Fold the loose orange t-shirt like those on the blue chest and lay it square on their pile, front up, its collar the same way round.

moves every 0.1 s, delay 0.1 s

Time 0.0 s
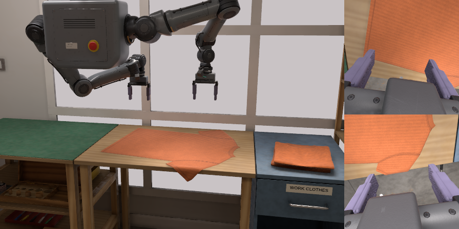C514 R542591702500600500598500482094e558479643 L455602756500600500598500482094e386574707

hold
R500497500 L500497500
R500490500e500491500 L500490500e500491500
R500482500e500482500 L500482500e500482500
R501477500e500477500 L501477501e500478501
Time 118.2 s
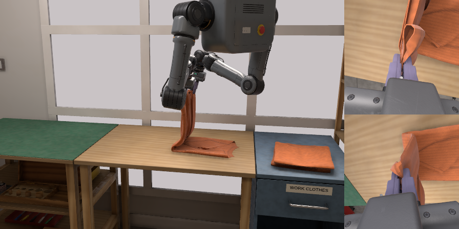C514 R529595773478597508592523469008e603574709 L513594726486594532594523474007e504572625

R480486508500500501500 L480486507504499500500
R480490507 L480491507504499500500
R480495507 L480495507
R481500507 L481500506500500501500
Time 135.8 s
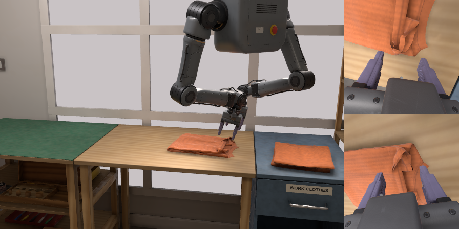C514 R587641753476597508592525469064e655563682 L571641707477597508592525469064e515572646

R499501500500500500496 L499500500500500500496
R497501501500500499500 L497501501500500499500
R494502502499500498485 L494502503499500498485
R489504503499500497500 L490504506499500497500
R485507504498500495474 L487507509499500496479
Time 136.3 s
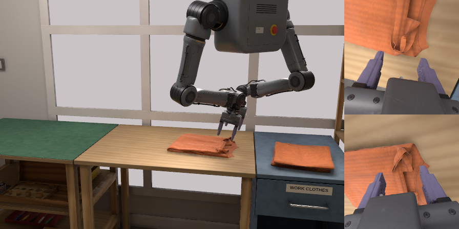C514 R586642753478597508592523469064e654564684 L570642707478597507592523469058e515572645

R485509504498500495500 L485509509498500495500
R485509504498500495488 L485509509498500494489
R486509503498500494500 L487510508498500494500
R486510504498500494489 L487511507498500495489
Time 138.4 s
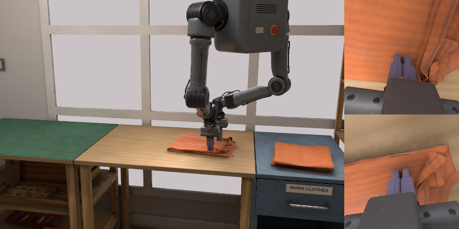C514 R569663758504600499595496468005e638574714 L553663716504600499595496468005e529574636

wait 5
R500501500
R500502500 L500501500
R500502500 L500502500
R500502500 L500502500
R500502500
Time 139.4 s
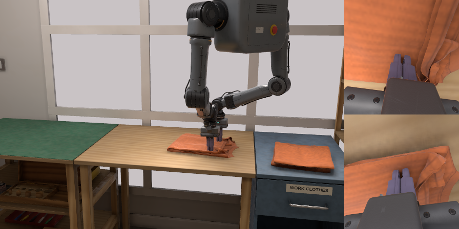C514 R569664758504600499595496468005e638574714 L553664716504600499595496468005e529574636

R500502500 L500502500
hold
hold
R500501500
L500501500
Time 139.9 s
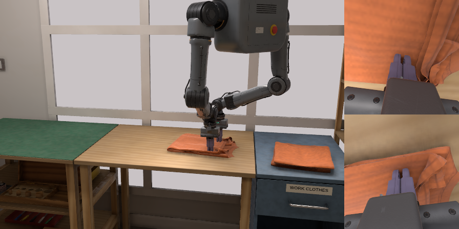C514 R569664758504600499595496468005e638574714 L553664716504600499595496468005e529574636

hold
R500500500500500500508 L501501500500500500509
R501501500
hold
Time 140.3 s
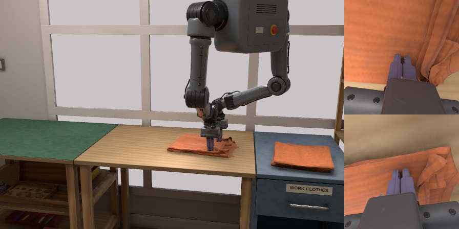C514 R569664758504600499595496468005e637574714 L553665716503600499595496468005e529574637

L500501500
R500501499
hold
hold
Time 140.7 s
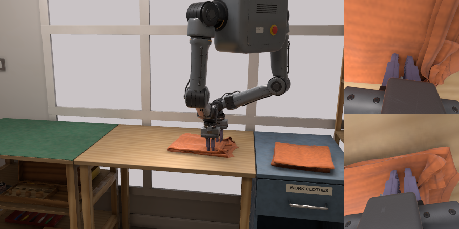C514 R569665758504600499595496468013e638574714 L553665716504600499595496468014e529574637

L500501499
R500501500
hold
L499502500
hold
L500500500
hold
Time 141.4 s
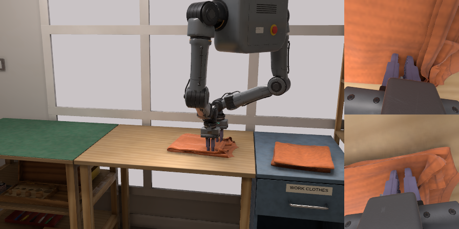C514 R569665758504600499595496468013e638574714 L553665716504600499595496468014e529574637

R500501500500500500508 L500502499500500500508
R501501499 L501502499
R503501499500500500515 L503501499500500500515
R504500498 L504501498
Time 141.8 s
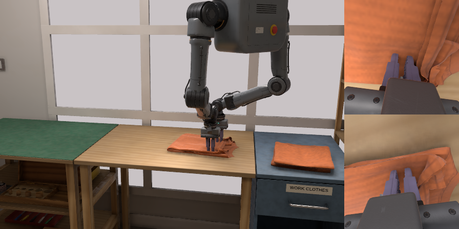C514 R569665758504600499595496468013e638574714 L553665716504600499595496468014e529574637

R505501498500500500522 L505501497500500500521
R504501498 L504501498
R504501499500500500508 L503502498500500500508
R505501498 L504502498
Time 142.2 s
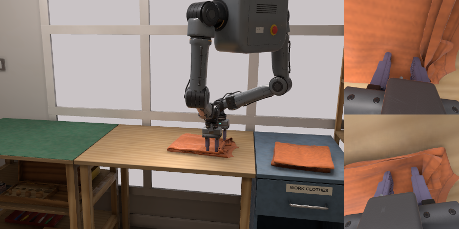C514 R571665757503600499595497468035e639574713 L555665715503600499595497468037e529574636

R505501498500500500508 L504501498500500500508
R505501498 L506501497
R505501498500500500507 L505502497499500500508
R506501498 L505502497
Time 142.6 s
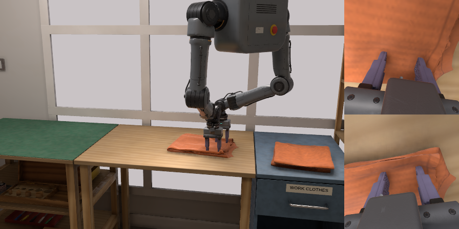C514 R573665757503600499595497468051e641574712 L557665715503600499595497467053e529574636

R505501499500500499508 L504501498500500499508
R505502498 L505501497
R504501498499500500507 L504502498500499500508
R506501498 L506502497
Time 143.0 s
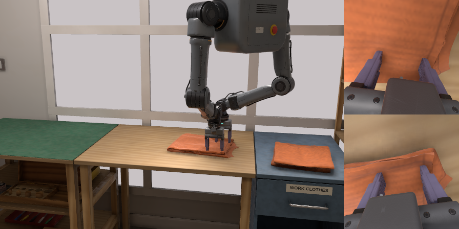C514 R574665756503600499595497468065e642573711 L558665714504600499594496467068e530574636

R505501498500500499508 L505501498499500500508
R506501498 L505501497
R505501498 L505502498500500499500
R505502498 L505502497
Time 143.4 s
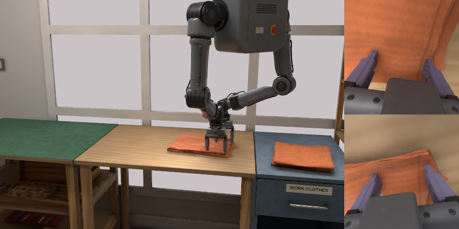C514 R576665756504600499595496468080e643573710 L560665714503600499595497468084e530574636

R506502498 L506501497
hold
hold
R502501499
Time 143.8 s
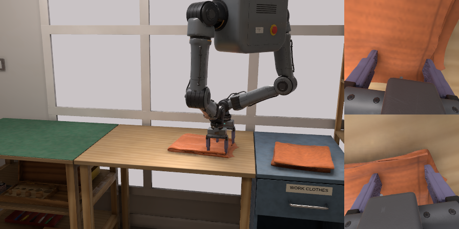C514 R578665755503600499595497468080e644573710 L561665713503600499595497468084e530574636

hold
hold
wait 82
R501498499 L502498499
R501495499 L502494499
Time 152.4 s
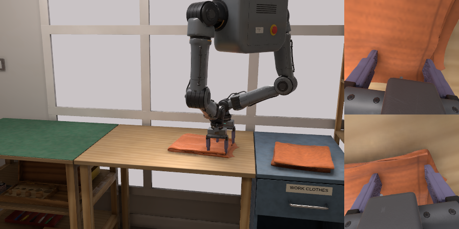C514 R578665755503600499595496468080e645573710 L561665713503600499595497468084e530574636

R501492499 L502490499
R501489500500500500496 L501487499500500500493
R501490500500500501500 L502489498500500502500
R502493500501500503489 L504494496501500503488
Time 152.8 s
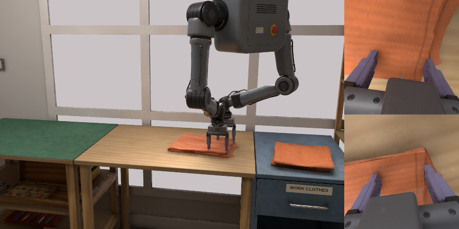C514 R578661755503600499595496468080e646572708 L562660713503600499595497468084e530574634

R506495500502500505500 L507497491502500504500
R511497499502500507482 L511498486502500505482
R511498499502500508500 L513498485501500505500
R510499500502500507500 L511499487501500505497
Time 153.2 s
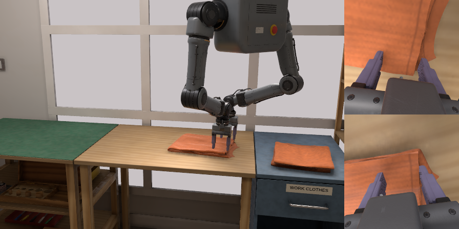C514 R581659755495600501594505468062e649571703 L566659708496600501595504468065e526574633

R505502501502500504500 L506501492501500504500
R501506500 L502504496501500503500
R500510500 L500509499
R500513500 L501513500
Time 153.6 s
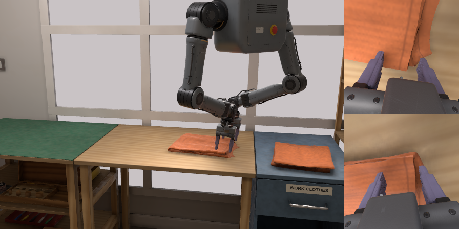C514 R583660755490599504594511468062e652569699 L568660705490599503594510468062e522574635

R500512500 L501513500
R500508500 L500510500
R500504500 L500505500
hold
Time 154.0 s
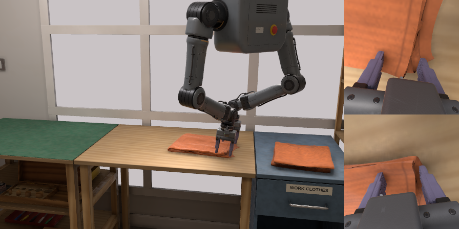C514 R583665755490599504594511468062e651570701 L568665705490600503594510468062e523574637

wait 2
R499501500 L500501501
R498502499 L499502501500501501500
R497502499 L499502501
R498502499500499501500 L499502501501500500500
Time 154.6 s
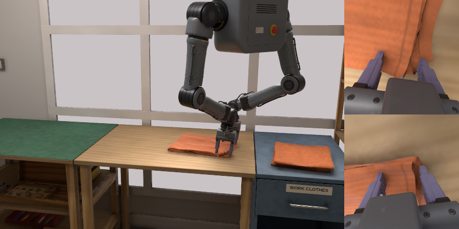C514 R583665755490599504594511468062e651570701 L568665705490599503594510468062e523574638

R499501500
R500500500500500500500
R499500500 L499500500
hold
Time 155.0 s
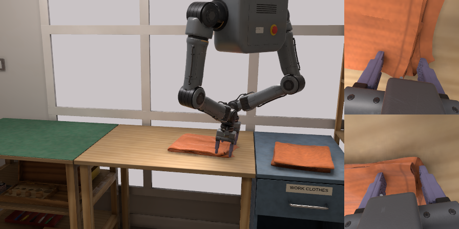C514 R582665755489599504594512468062e650570701 L568665705490599504594511468062e523574638

hold
R500502500 L500502500
R500503500
R499503500 L500502500
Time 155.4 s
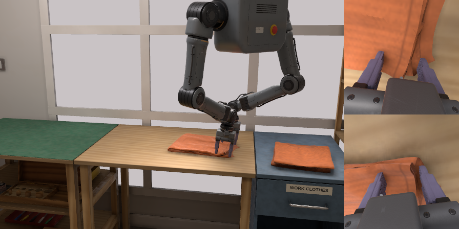C514 R582666754489599504594512468062e650570701 L568666705490599504594511468062e523574638

R499504500 L499502500
L499502500
R500503500 L499503500
hold
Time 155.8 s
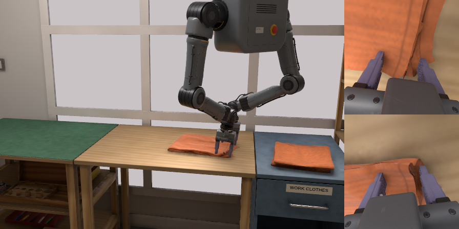C514 R582666755490599503594511468062e650570701 L568666705490599504594510468062e523574638

R500503500500500501492 L499503500500500501492
R499503500 L499502500
R498503501500500500490 L498502500500500501490
R496503501501500501500 L496503501500500501492
R496503500501500501490 L495502501500500501490
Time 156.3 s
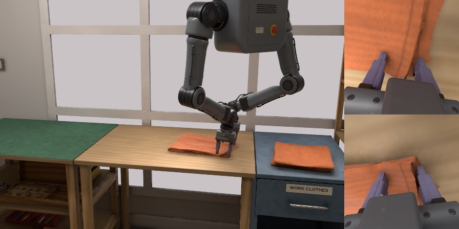C514 R582666755489599503594511468053e650571701 L568666706490599504594511467052e523574638

R496503501500500502490 L495502501500500502500
R497502501500500502496 L495502500501500502496
R497502500 L495502500
R497502500501500501493 L496503500500500502493
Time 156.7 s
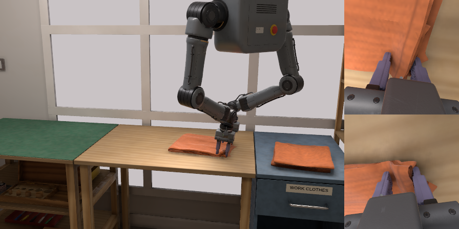C514 R580666755487599504594514468039e649571701 L566666706488599505594513467039e522574639

R496503501501500502500 L495503501500500503500
R497502501501500502495 L496503500501500502495
R496502501501500503500 L495503500501500502500
R497503500501500503493 L495503500500500503493
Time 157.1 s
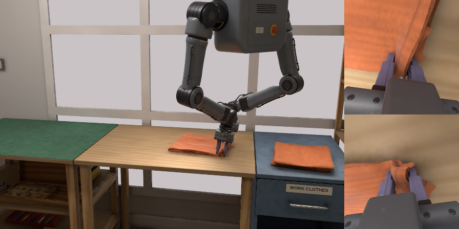C514 R579666756484599505594517469028e649571701 L565666707485599506593516467028e521574640

R497503501501500503500 L495503500501499504500
R497502501501500503494 L495503500501499504494
R496502501501500505500 L494503500501500504500
R498503501502500505493 L495503500501500505492
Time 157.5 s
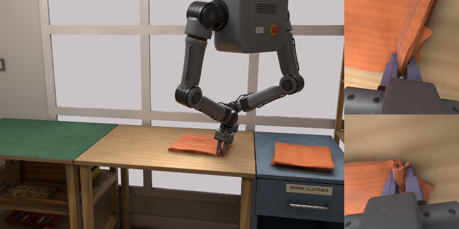C514 R577666756479598507593522469017e649570700 L564666707481598507593520468017e520573643

R497503501502501506500 L494503500502500507500
R497502501502500507493 L494503499502500507494
R497502501502500506500 L494503499501500506500
R497503500502500504495 L495504499501500505495
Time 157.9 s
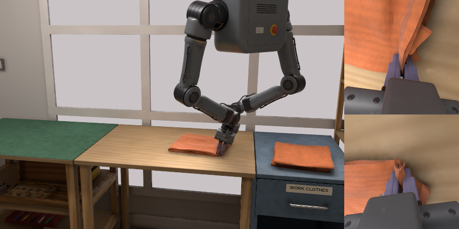C514 R576666757471595509590531470011e650570698 L563666708473596510590529469010e518573647

R498503500501500502495 L495504499501500503495
R499503500500500501495
hold
R499502500
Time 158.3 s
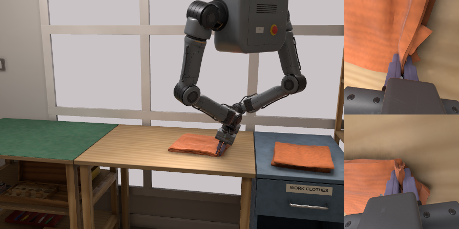C514 R576666757467594510589534470010e650569697 L562666708469594512589533469009e518572649

hold
L496505498
R499503500
hold
hold
L496504498
hold
hold
hold
L497504498499500501500
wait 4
R498500500 L496502499
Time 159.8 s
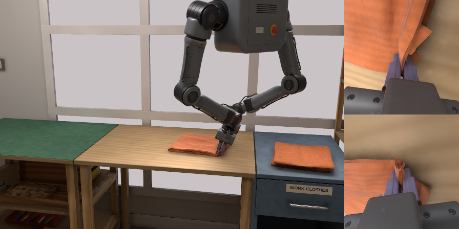C514 R576666757467594510589535470010e650569697 L562666708469594511589533469009e518572650

R497497500 L494499499
R495491502501501499500 L493492500499499500500
R493485503500501498500 L492486501
R492483503 L491484502499500500500
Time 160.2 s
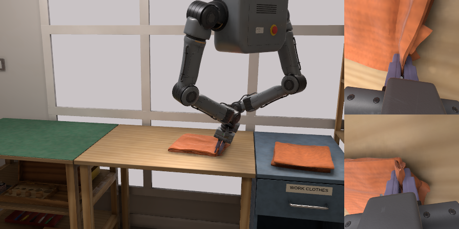C514 R575663757468594511589534470010e650569697 L560663708469595510590532470008e517572649

R491482504500500498500 L491483503499500500500
R490482503 L490482504
R489482504500500498500 L489482504500500499500
R489483504 L488483504500500498500
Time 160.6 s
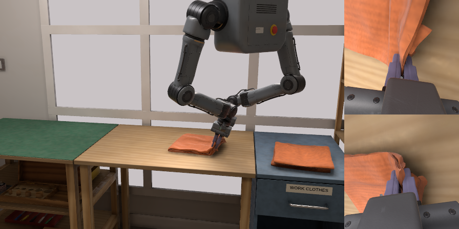C514 R571655758471595510590531469010e649570696 L556655710470595510590531469008e512571647

R488483505499500499500 L488483504
R487483505499500498500 L488483505500500499500
R486482506 L486483506500500498500
R485483505500500498500 L485483505500500498500
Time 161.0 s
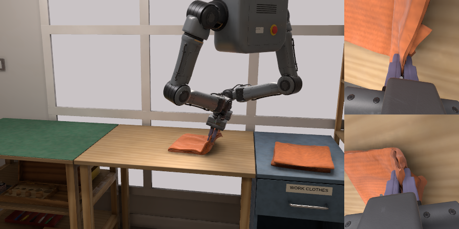C514 R565647760473596510591528469010e646571697 L551647712473596510591529470008e507570643

R484483505 L484483504500500498500
R484483506499500499500 L484483506
R484485506499500499500 L484485505500500499500
R488489505 L488489504
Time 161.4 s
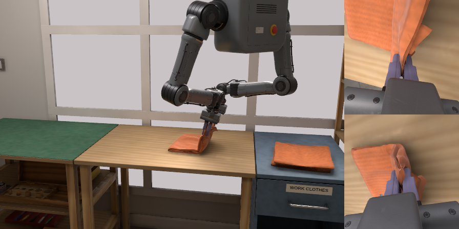C514 R558639763475596509591526468010e641572700 L544640714476597510592526469008e505570637

R493494503500500499500 L493494503
R498497501 L498498501
L499499500
R500500500
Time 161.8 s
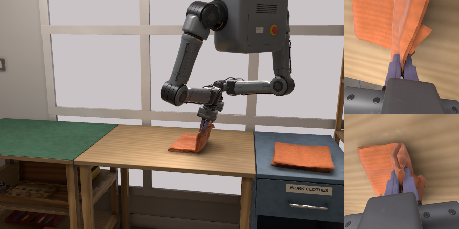C514 R555637764476597509591525468010e638573703 L541637715476597510592526470008e505570635

hold
hold
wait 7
R497498501 L498498501
R494494502 L494494502501500499500
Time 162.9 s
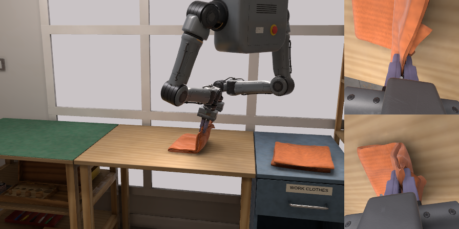C514 R555637764476597508591525468010e638573703 L541637715476597510592526470008e505570635

R489488504 L488488504
R484483506 L484482506501501499500
R480478509 L481478508502501500500e497498494
R478476508 L479477508502500500500e496498494
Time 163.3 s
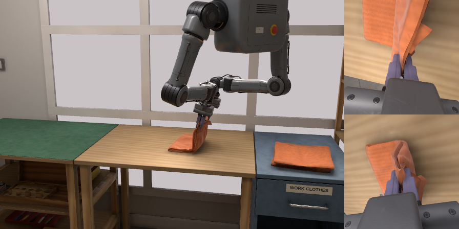C514 R549631766476597509591525468010e635574705 L535631717478597512592525470008e505569632

R478476508 L479476508502500499500e499499494
R479476508 L480476508502500499500e502500493
R480476508 L480476508502500500500e503500494
R480477507500499499500 L480476508502500500500e504501495
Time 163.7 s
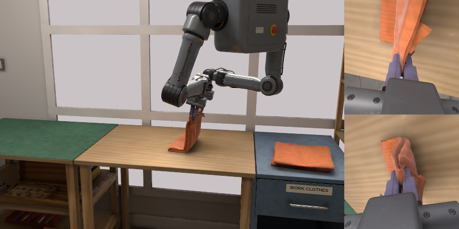C514 R540620769476597509591525468010e626574710 L526620720479597515592524470008e505569628

R481478507 L482477507502500499500e507502496
R482478507 L483478507502500499500e509503498
R483477506499500499500 L483478506501500498500e510503499
R484478506 L483478506501501498500
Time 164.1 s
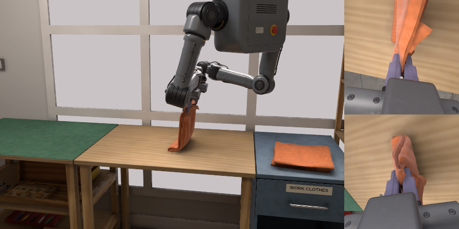C514 R532610772477597508592524469010e618574716 L518610723481597517593524471008e509570626

R484478506500500499500 L483478506501501499500
R484479505500500498500 L484479506501500499500
R484479506 L485479505501500498500
R486479506499500499500 L486480505502500498500
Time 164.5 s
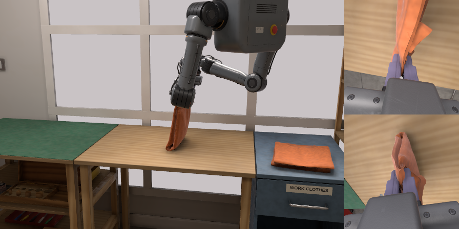C514 R524600774480598507592522469010e609572722 L511600726484597519593521471008e514572628

R488482504499500499500 L487482504
R489485503500500499500 L489485504501500499500e500501509
R493489503500500499500 L493489503
R496493502 L496493502
